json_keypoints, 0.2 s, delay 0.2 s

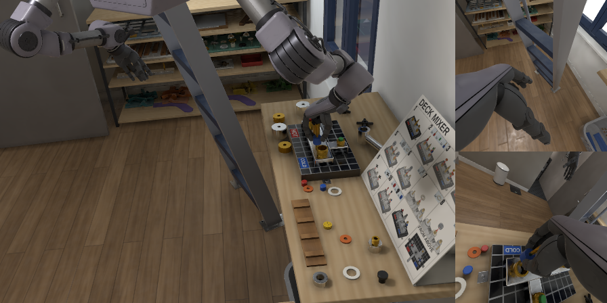R 208 -414 127, 1 -1 -100, -11 99 -1, 18, tips 14 29 124, 22 62 125, 5 62 125, -12 42 57, -27 39 52. L 158 250 219, 9 -53 -84, -70 -63 32, 96, tips 15 12 123, 26 -105 124, 5 -106 125, -16 -106 122, -40 -102 103. Base. Camera -828 -941 867, 63 54 -56, 60 -80 -10
{"right": {"points": [207.7, -413.5, 246.7, 210.4, -432.8, 126.8, 206.3, -395.4, 126.6], "thumb": [14.2, 29.5, 123.8], "index": [21.8, 62.5, 125.1], "middle": [5.0, 61.9, 124.8], "ring": [-11.7, 41.8, 56.5], "little": [-27.4, 38.7, 52.0]}, "left": {"points": [147.4, 313.7, 319.7, 117.5, 213.0, 237.6, 199.1, 286.4, 200.0], "thumb": [15.0, 12.0, 123.1], "index": [25.9, -105.4, 124.4], "middle": [5.0, -106.2, 125.3], "ring": [-16.1, -106.3, 121.7], "little": [-39.7, -102.0, 103.2]}, "base": [0.0, 0.0, 0.000]}

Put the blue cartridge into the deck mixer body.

{"right": {"points": [222.0, -426.2, 234.3, 225.1, -438.1, 114.4, 218.8, -416.3, 114.3], "thumb": [16.6, 49.3, 117.0], "index": [20.9, 51.9, 121.6], "middle": [5.0, 53.0, 121.0], "ring": [-11.6, 42.7, 55.6], "little": [-27.4, 39.7, 51.2]}, "left": {"points": [147.4, 314.0, 319.8, 117.5, 213.4, 237.7, 199.0, 286.7, 200.0]}, "base": [0.0, -0.2, 0.000]}
